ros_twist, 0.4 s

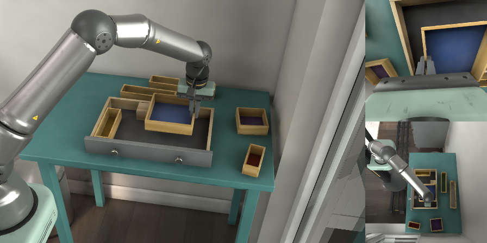R 489 -428 87, 0 0 -100, -1 100 0, 4. Camera -508 -500 884, 76 8 -64, 14 -99 4

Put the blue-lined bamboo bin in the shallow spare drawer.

twist: {linear: {x: 0.000, y: 0.001, z: -0.056}, angular: {x: 0.00, y: 0.00, z: 0.00}}
gripper: {position: 0.000}
